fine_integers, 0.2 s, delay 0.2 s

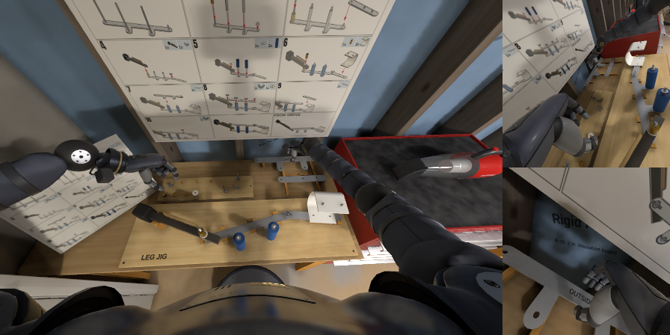R 699 -240 33, 3 9 -100, 100 0 3, 45, tips 15 17 124, 21 77 125, 4 77 125, -12 78 122, -27 80 109. L 424 259 251, -15 -20 -97, -71 70 -3, 22, tips 15 -21 125, 15 -73 126, 6 -43 74, -10 -40 66, -22 -39 59. Base. Camera 124 -3 724, 59 -3 -80, -4 -100 0
69920,-23985,3284,-21879,-21934,-1241,4481,1511,1735,12412,2093,7727,12528,408,7706,12512,-1249,7768,12162,-2740,7987,10949,42409,25887,25078,11148,-26926,1899,2217,1532,-2064,12486,1532,-7268,12582,586,-4293,7376,-987,-3979,6598,-2157,-3918,5932,0,0,0

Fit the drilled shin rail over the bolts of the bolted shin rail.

69868,-23935,1254,-21877,-21937,-1247,4494,1523,1725,12433,2090,7733,12526,408,7716,12512,-1250,7750,12160,-2734,7972,10950,42399,25877,25098,11147,-26926,1900,2195,1546,-1996,12481,1522,-7231,12577,577,-4311,7407,-989,-3987,6606,-2138,-3914,5937,0,-1,-2
